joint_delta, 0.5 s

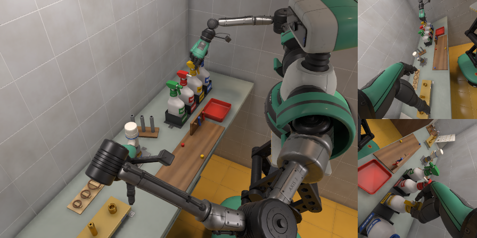R joints 93 88 -100 90 116 -62 -86, 438 -469 1057, 22 -22 -95, 28 95 -16, 14, tips 16 26 124, 15 65 126, 6 44 64, -10 42 58, -22 41 52. L joints 72 71 -40 77 111 -103 -57, 438 422 1259, 0 1 -100, -35 94 0, 96, tips 15 12 123, 21 -106 124, 4 -106 125, -13 -107 122, -28 -104 102. Torso joints 390. Base. Camera 220 784 1823, 19 -72 -67, -97 -24 -2

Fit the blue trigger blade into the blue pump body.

R514517520532484475531501t499500500i500502500m500499509r500499507l501498506 L499501500501501500500500 B500500500
